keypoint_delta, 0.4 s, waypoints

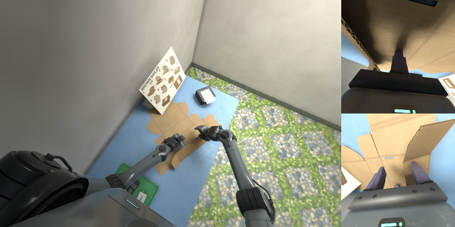R 211 917 210, -17 95 25, 56 30 -78, 71. L 93 953 173, 45 83 32, -57 0 82, 0. Base. Camera 1773, 0 93 36, 100 0 0

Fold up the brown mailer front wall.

R511482481502499497496498504 L496514496494504501499504493 B500500500
